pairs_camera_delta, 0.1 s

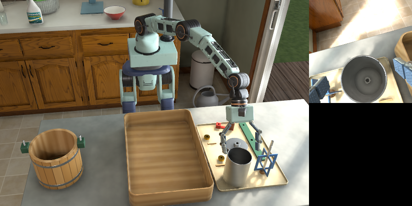R 350 192 1256, 7 99 9, -99 8 -10, 126. Base. Camera 1092, 0 -79 -61

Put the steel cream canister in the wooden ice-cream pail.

position x=+0 y=+8 z=+8 | base forward=+0 left=+0 turn_left=+0.0
